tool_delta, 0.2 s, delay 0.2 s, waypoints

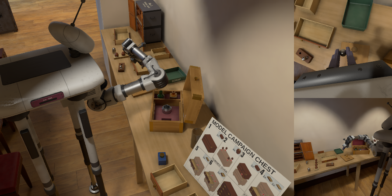R -59 953 1587, 36 86 37, 71 0 -70, 20. Base. Camera 1115, -2 62 79, 100 3 0

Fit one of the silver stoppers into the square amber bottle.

R490605482494499509480 B500500500
